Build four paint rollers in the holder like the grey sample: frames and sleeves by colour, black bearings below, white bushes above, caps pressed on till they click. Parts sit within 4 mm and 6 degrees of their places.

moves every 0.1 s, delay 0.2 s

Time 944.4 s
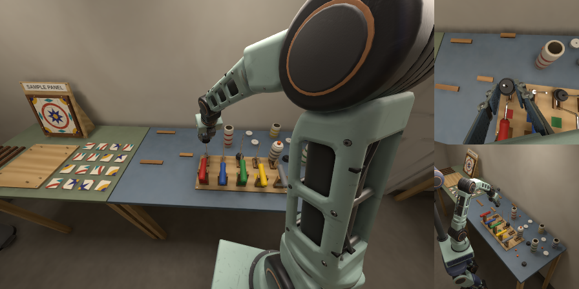C545 R490623381485589542595501532035e535509288

R500551499
R501550498
R501541498497500499500
R502532497
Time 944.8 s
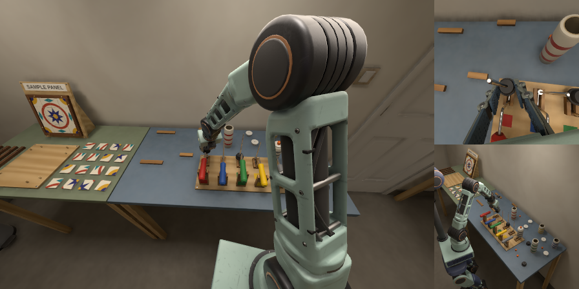C545 R490642382484589542595501532035e529515297

R502525498496501498500
R502521497
R502517498
R502516497
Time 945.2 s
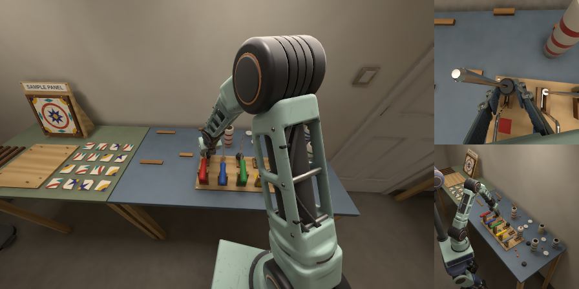C545 R490651381485590541595501532035e525519303

hold
hold
R501508499498500500500
R500502499500500500500
R500500500500500500500
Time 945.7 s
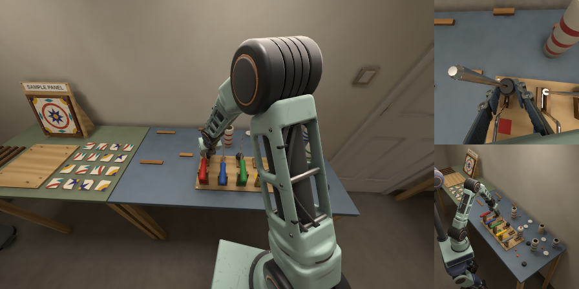C545 R490651382485590541595501531035e524520304

R500500500500500500522
hold
hold
hold
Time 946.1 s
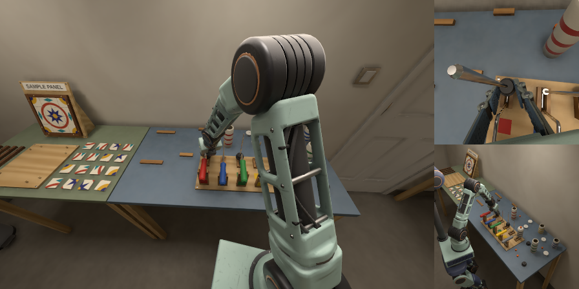C545 R491651381485590542595502531035e525519302

hold
hold
R500498500
R500487500
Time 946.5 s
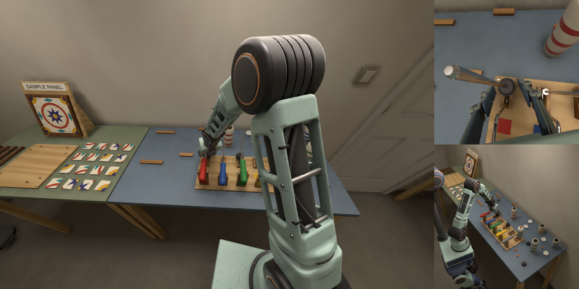C545 R491651381485590542595502531057e525519302

R500473500
R500459500
R500451500
R500446500
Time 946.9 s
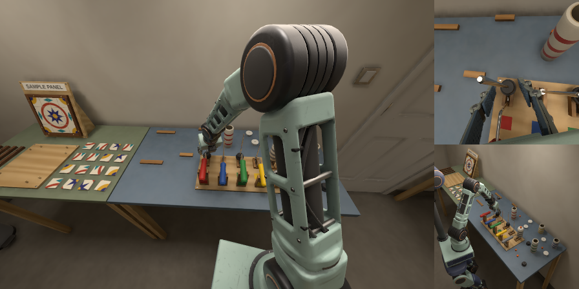C545 R491643381485590542595502531057e527516299

R501447500
R504447502
R508450503499501500500
R513455505499503500500
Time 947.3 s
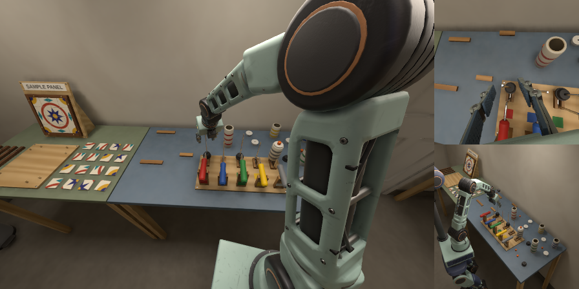C545 R491620381484589542595502532057e535509288

R518462506499504500500
R524467508500504500500
R529473509500505500500
R536480510499506500500
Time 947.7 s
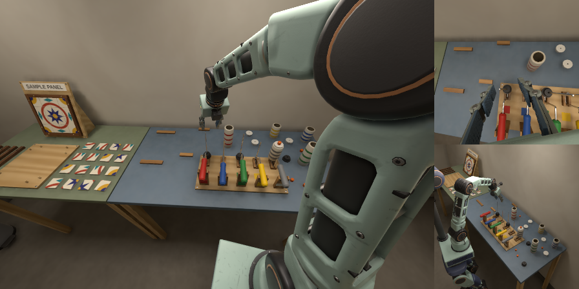C545 R497601383486590541596502528057e540505280

R541486511499507500500
R547492510499509500500
R550497509499509500500
R554503507499510500500
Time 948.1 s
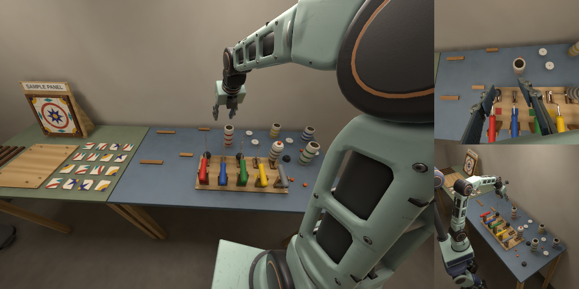C545 R513593388490590542598503518057e543504277

R553508505499510500503
R554511503499510500500
R553513500499510499500
R553516497499511499500
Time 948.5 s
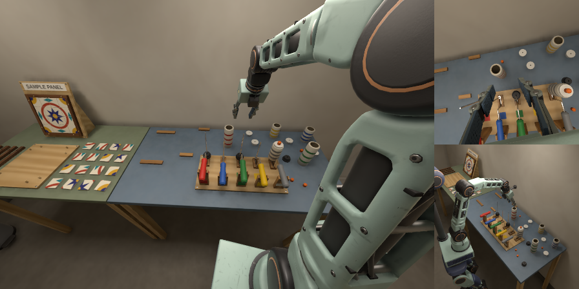C545 R534594391495591541600503505059e546504278

R553518495499511500503
R552519492499510500500
R550519489499510500500
R549519486499511500500
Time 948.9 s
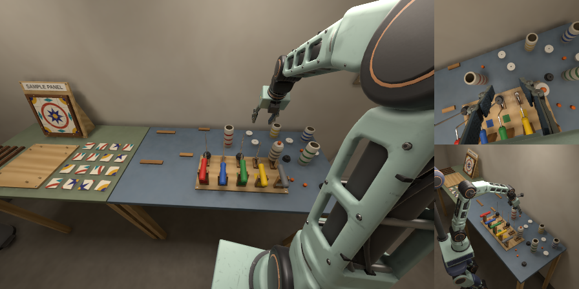C545 R557600390501592540599503490063e550505280

R549519485499511499503
R549520482499510499500
R546519480499510500500
R545520477499510500500
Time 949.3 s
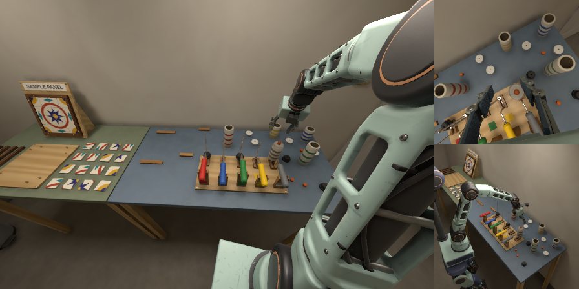C545 R581610384508592538596503473066e554506281

R544520475499510500500
R542520473499510500500
R542521471498510499503
R541523469498509499500
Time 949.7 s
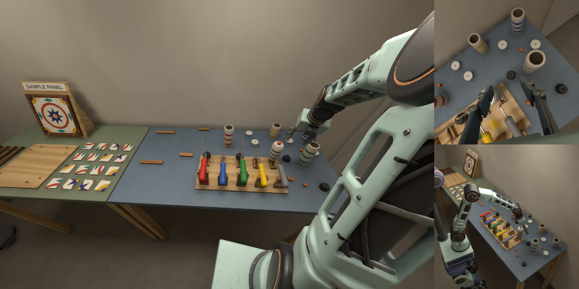C545 R601618374513593535591503458066e559507282

R537522469499509500500
R536523467499509500500
R535524467499509500500
R534527466499508500500
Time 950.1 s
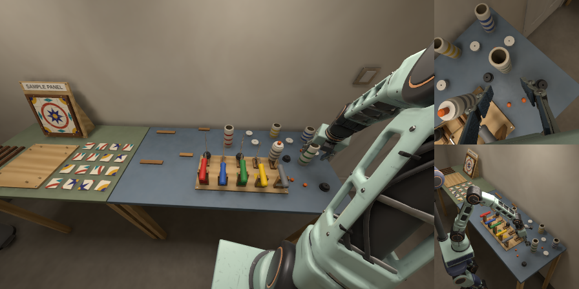C545 R619628361518593531584502446069e565508283

R531528466499508500500
R526530469499507499500
R521530475499505499500
R513525483499503500500
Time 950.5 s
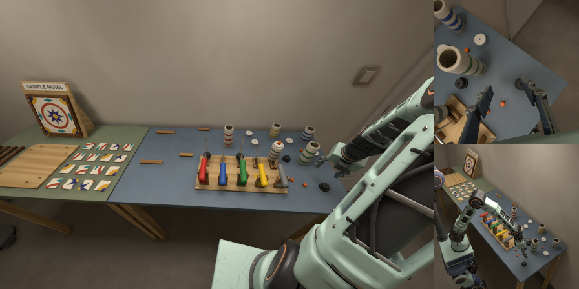C545 R632639348521594528578502437069e574511283

R507517492500502500500
R502508498
R500503499
hold
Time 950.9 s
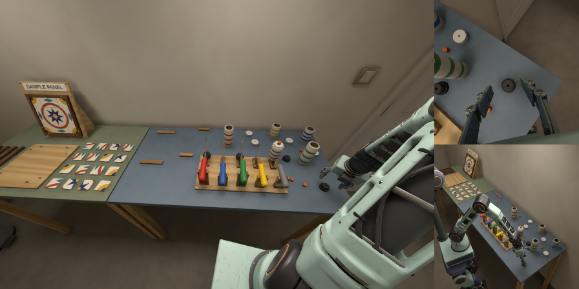C545 R639650340522594526574501433069e581515285

hold
R500510501499500500491
R500520501499500500487
R500524501
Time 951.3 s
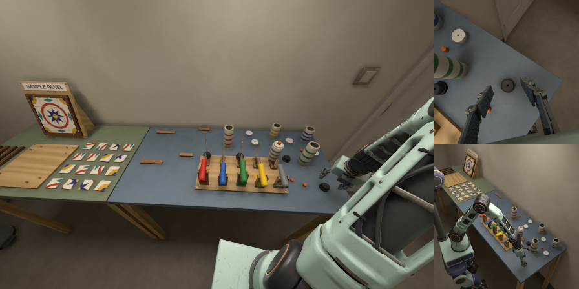C545 R639650340523594526574501433069e582516285

R500520500
R499512499
R500504500
hold
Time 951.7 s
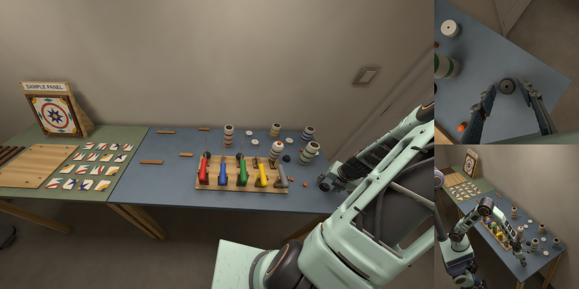C545 R638660340523594525574500432056e587520289

R500500500500500500493
hold
hold
hold
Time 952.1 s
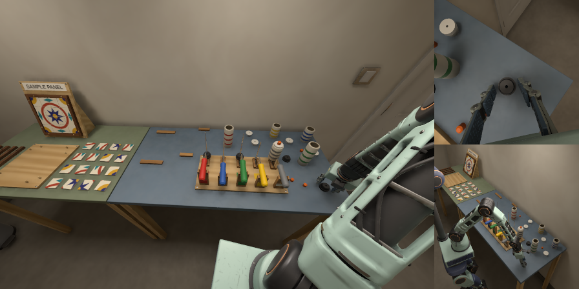C545 R638660340523594525574500432051e587521290

R500500500500500500475
hold
hold
hold
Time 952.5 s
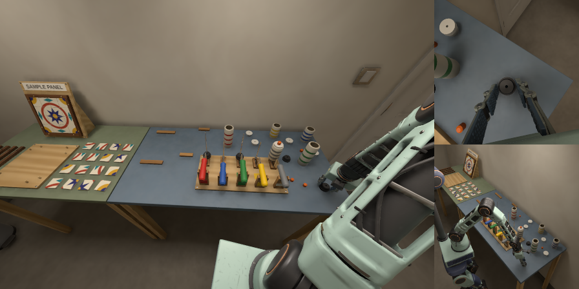C545 R638660340523594525574500432038e587521290

hold
hold
hold
hold
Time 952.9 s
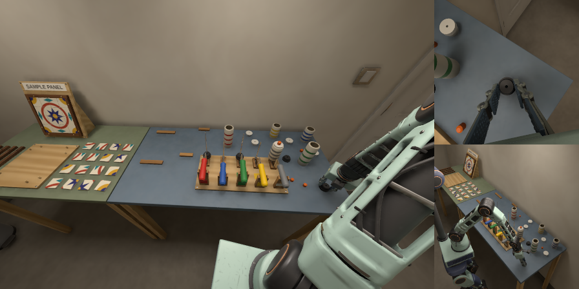C545 R638660340523594525574500432035e587521290

R500488501
R499474501
R496461503500499500500
R494454506
R490452510500498500500
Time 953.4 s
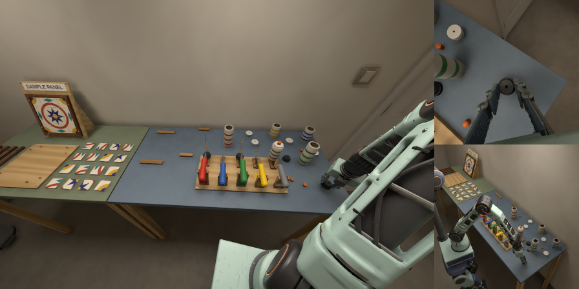C545 R638653340523594525574500433035e584518288

R486455513500496500500
R483459516500495500500
R478462520500495500500
R473467524499494500500
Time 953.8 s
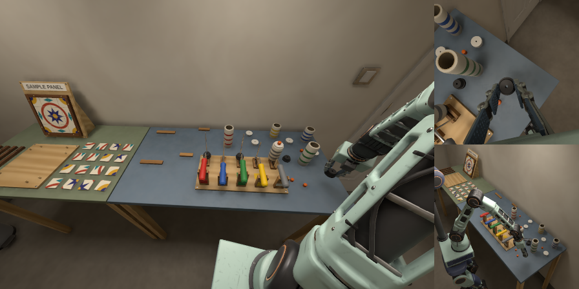C545 R633632345522594527577500436035e572510281

R469473526499493500500
R464477528500491500500
R461483527500491501500
R458488527501491501500
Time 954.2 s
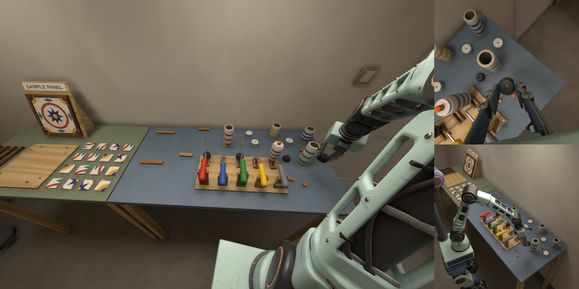C545 R620619356519594528583500444035e563506277

R455492527500490500500
R454495524500490500500
R453496522500490501500
R452497520500490501500
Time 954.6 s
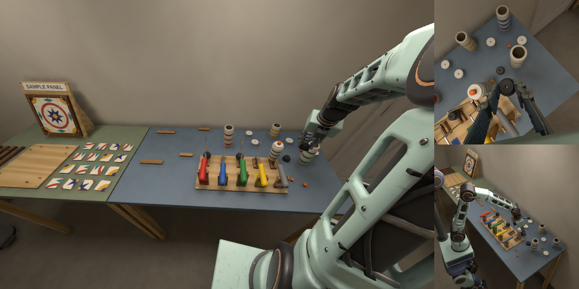C545 R601614367515594530590499457035e558505276

R451497518500490500500
R451498516501490500500
R450499514501490501500
R454501511500491501500
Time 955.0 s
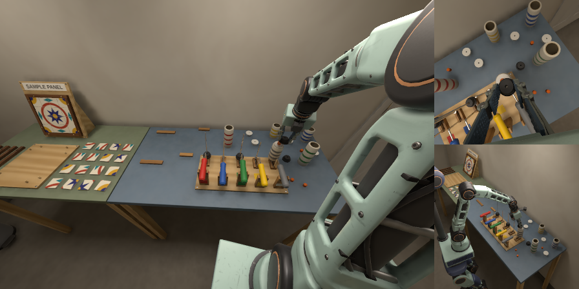C545 R580612375510594532595500470035e554505277

R461503508500493501500
R473504505500495501500
R484505503500497500500
R493504501
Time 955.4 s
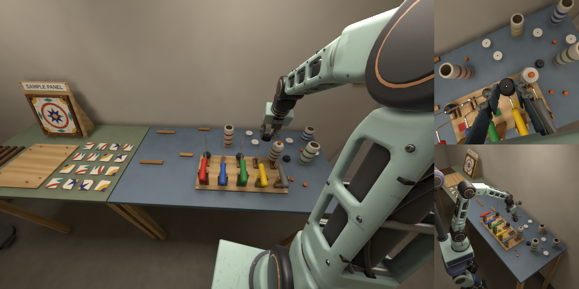C545 R561613379506594533598500482035e550505278

hold
R500500499500500501500
hold
hold
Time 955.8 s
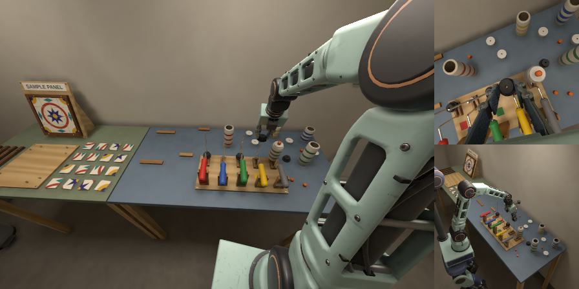C545 R559614379505594533599500484035e549505279

R500500499505500499500
R500501498511500497500
R500500498511500497500
R500500498508500499500
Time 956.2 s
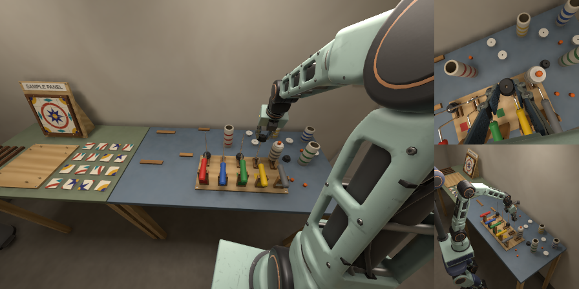C545 R559614379506592538599501484035e549505278

R500500500504500500500
hold
hold
hold
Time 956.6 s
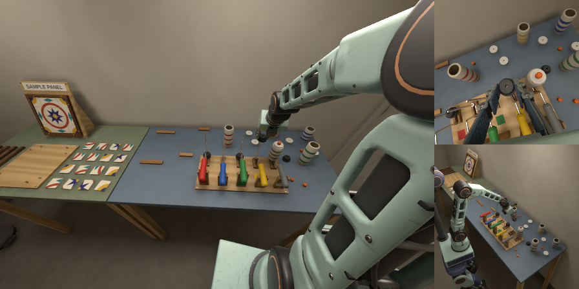C545 R559614378507588547599501484035e548503273

R499507500501500500500
R499514499
R500518499
R500519500
R500527500
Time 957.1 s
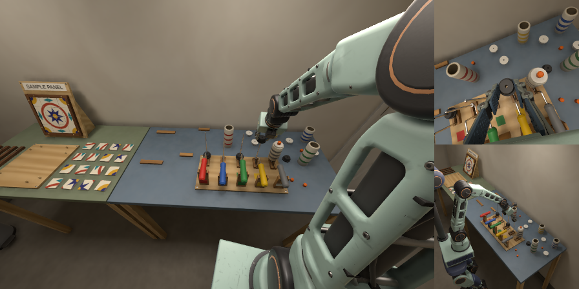C545 R558617378507587548599501484035e548503274

R501536500
R500549497
R500554499
R501553498
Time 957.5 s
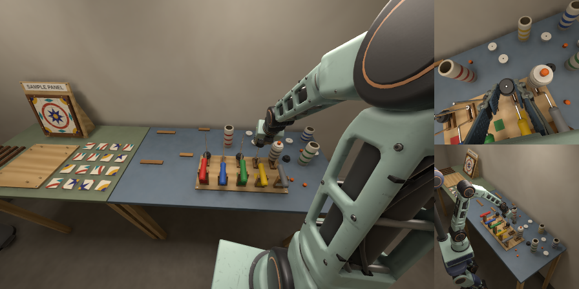C545 R559626380508586550599501484035e548505282

R501551497
R500542497496500500500
R500530498
R501521499497500500500
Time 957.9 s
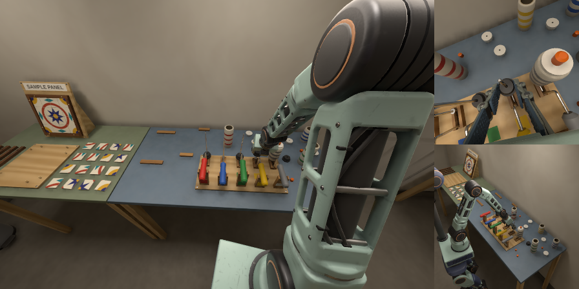C545 R559645379508586550599501484035e546512296

R501518497496500500500
R501516497
hold
hold
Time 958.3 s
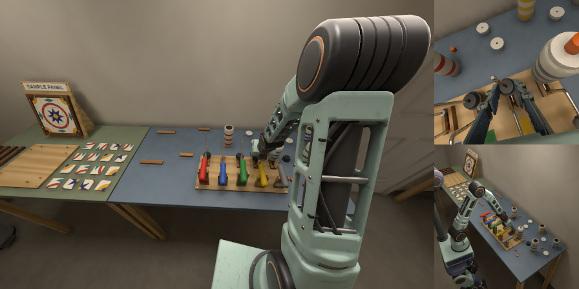C545 R559651379508588548599500484035e546515301

R500508498498500500500
R500502500500500500500
R500501500
R500500500500500500522
hold
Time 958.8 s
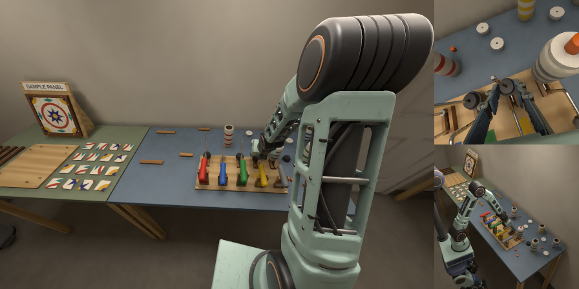C545 R559651378508588548599500484035e545515300

hold
hold
hold
hold
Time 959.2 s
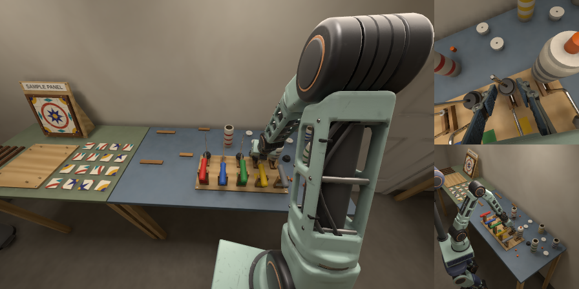C545 R559651378508587548599500483056e545515299

R500498501
R501488501
R501475501
R501462501500501500500
R502453504499503500500
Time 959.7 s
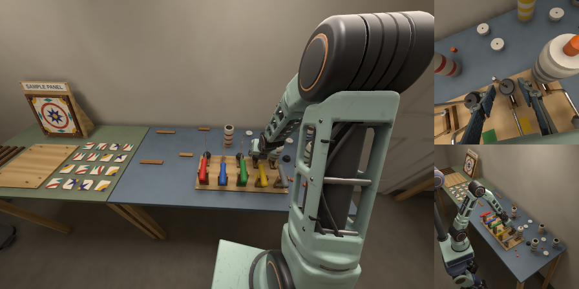C545 R559649378508587548599500484057e546513298

R504451507499505501500e506487469
R505456510499506501500e506491477
R508464513499508501500e501496488
R509468516499510502500
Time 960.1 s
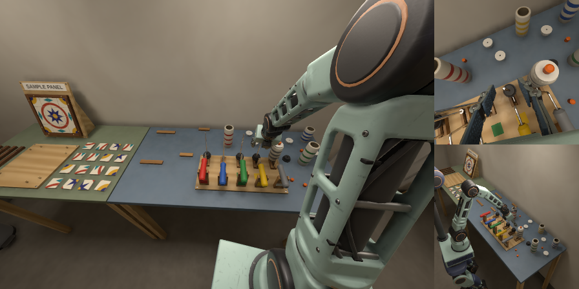C545 R560630380509588547598501480057e548507284

R511475517498512502500
R514482518498514502500
R515489519498516503500
R516495518498517503503
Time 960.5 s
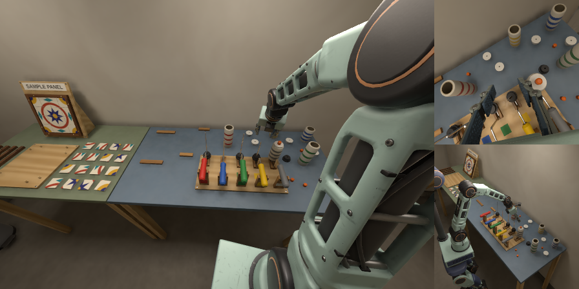C545 R563617385512589544595503468057e548506282

R518500516498517503500
R519505514498517503503
R519509511498517503500
R520512508498518502500
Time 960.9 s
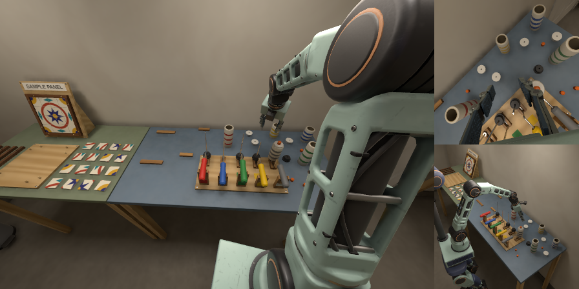C545 R570613394519592536582505443060e548510291

R519514506498518502500
R519515503498518503505
R521517500498518503500
R522518498498517503500
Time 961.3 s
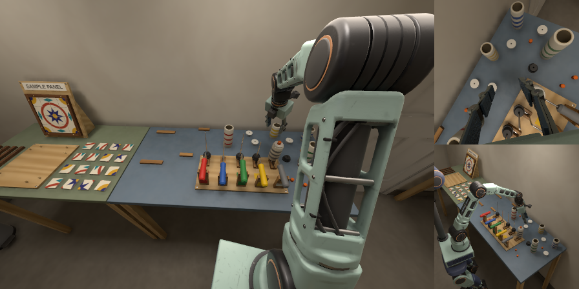C545 R578618398523594526564506423062e548515301

R522518496498517503500
R521519493498517503500
R523521490498518503500
R523523488498518503500
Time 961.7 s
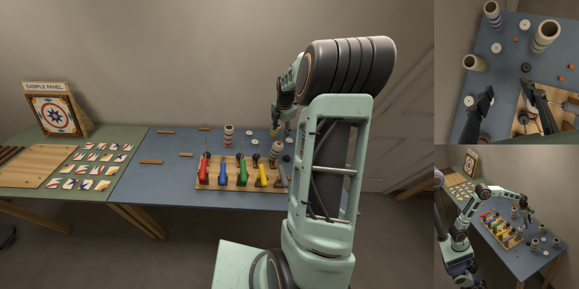C545 R588625397524596516542505409067e550521309

R523525485498517503500
R523527483498517503500
R520529483498515502500
R516530486498512501500
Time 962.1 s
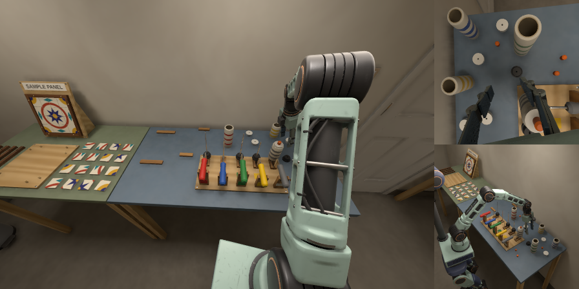C545 R596634393523597508518503402067e554527315

R510526490499507501500
R504517496500503501500
R501508498
hold
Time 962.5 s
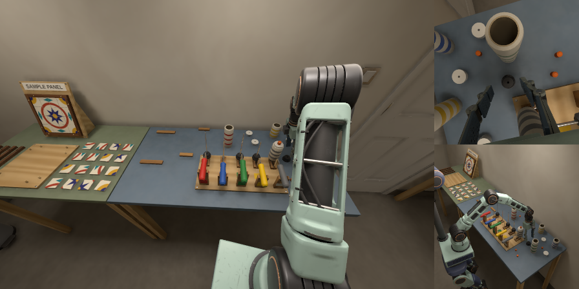C545 R605648386521598500497500400067e557533319

hold
R500511501500500500493
R500522501500500500488
R500526501
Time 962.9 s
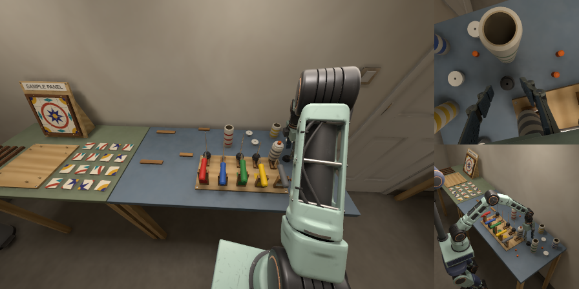C545 R605650386520598500496500400067e558534320

R499521500
R499512500
R500505500
hold
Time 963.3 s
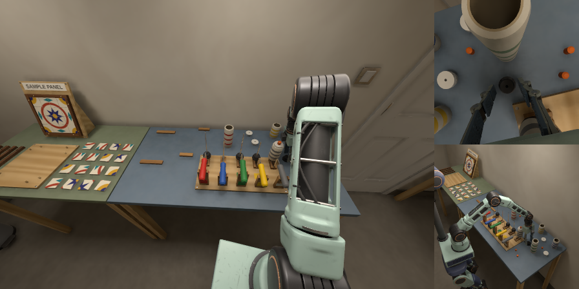C545 R605659386520598499496500400055e559539323

R500499500500500500493
hold
hold
hold
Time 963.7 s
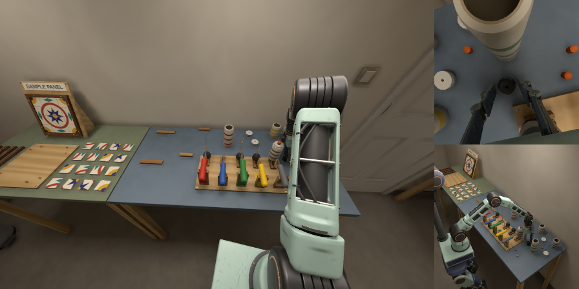C545 R605661386520598500496500400055e559539324

hold
hold
R500500500500500500476
hold
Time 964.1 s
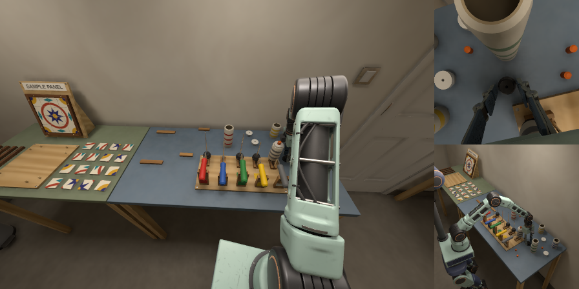C545 R605660386520598499496500400048e559539324

hold
hold
hold
hold
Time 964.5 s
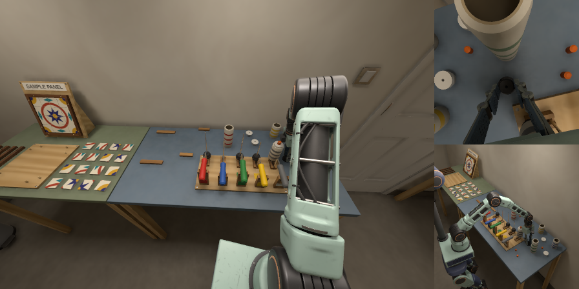C545 R605660386520598499496500400036e559539324

hold
hold
R500488501
R499474502500499500500
R496461504500498500500
